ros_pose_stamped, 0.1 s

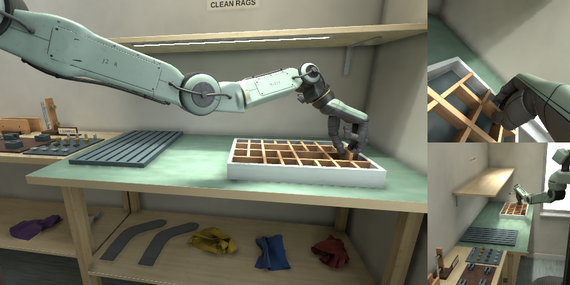R 461 -743 73, -17 -9 -98, 4 -100 9, 4, tips 19 43 148, 31 67 150, 9 67 149, -13 45 71. Base. Camera -255 -464 295, 94 19 -28, 19 -98 -2
pose: {position: {x: 0.4612, y: -0.7428, z: 0.0734}, orientation: {x: 0.995, y: 0.016, z: -0.085, w: 0.045}}
gripper: {position: 0.0040}
thumb: {thumb_x: 0.0194, thumb_y: 0.0435, thumb_z: 0.1484}
index: {index_x: 0.0306, index_y: 0.0665, index_z: 0.1496}
middle: {middle_x: 0.0085, middle_y: 0.0666, middle_z: 0.1495}
ring: {ring_x: -0.0129, ring_y: 0.0453, ring_z: 0.0708}
base: {forward: 0.0000, left: 0.0000, turn_left: 0.000}

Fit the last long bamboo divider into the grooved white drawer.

pose: {position: {x: 0.4612, y: -0.7430, z: 0.0602}, orientation: {x: 0.995, y: 0.016, z: -0.084, w: 0.046}}
gripper: {position: 0.0000}
thumb: {thumb_x: 0.0207, thumb_y: 0.0578, thumb_z: 0.1440}
index: {index_x: 0.0298, index_y: 0.0599, index_z: 0.1478}
middle: {middle_x: 0.0078, middle_y: 0.0598, middle_z: 0.1464}
ring: {ring_x: -0.0130, ring_y: 0.0456, ring_z: 0.0702}
base: {forward: 0.0001, left: 0.0000, turn_left: 0.000}
